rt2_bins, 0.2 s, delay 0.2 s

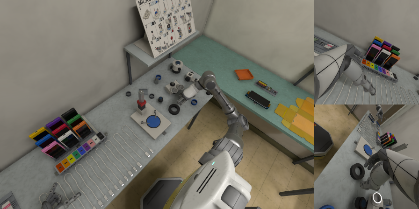R 432 -482 107, 26 -3 -97, 21 98 3, 49, tips 13 18 134, 26 83 135, 7 83 135, -11 44 71. L 500 335 149, 39 -78 -50, -90 -44 0, 73, tips 9 10 133, 17 -111 135, 7 -47 80, -11 -44 71. Base. Camera 186 145 995, 33 -44 -83, -73 -68 7

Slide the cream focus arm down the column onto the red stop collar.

0 128 128 128 128 128 128 135 128 128 128 128 128 128 128 128 128 128 128 128 128 128 128 128 128 128 75 128 128 128 128 128 128 128 128 128 128 128 128 115 92 135
